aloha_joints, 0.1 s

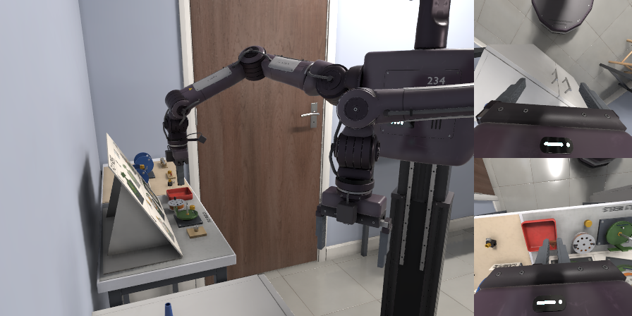R joints 22 106 -60 70 -60 26 101, 234 -725 76, 0 1 -100, 57 82 0, 14. L joints 94 6 -97 87 -84 4 172, 441 -45 115, 0 0 -100, 0 100 0, 110. Torso joints 761. Base. Camera 1081 155 486, -77 -57 -27, -59 81 -2
[1.643, 0.098, -1.689, 1.525, -1.462, 0.076, 2.998, 1.00, 0.388, 1.853, -1.044, 1.220, -1.044, 0.461, 1.757, 0.13, 0.761, 0.000, 0.000, 0.000]

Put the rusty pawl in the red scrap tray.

[1.643, 0.099, -1.689, 1.525, -1.462, 0.076, 2.997, 1.00, 0.354, 1.800, -1.062, 1.109, -1.015, 0.490, 1.702, 0.00, 0.761, 0.000, 0.000, 0.000]
